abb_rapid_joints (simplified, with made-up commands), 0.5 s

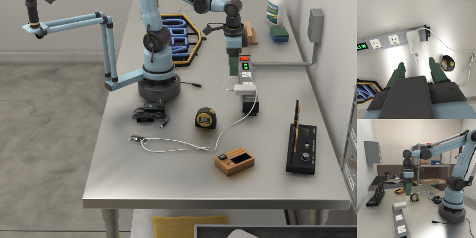R joints -28 -13 110 1 88 -22, 249 135 154, 2 2 -100, 76 -65 0, 64. Camera 1464 -1047 1053, -66 51 -55, 62 78 -2
MoveAbsJ [-28.0,-13.5,110.0,0.6,88.3,-21.8], v10, fine, tool0;
g_MoveTo 64.3;

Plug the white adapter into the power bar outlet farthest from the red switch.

Stop;
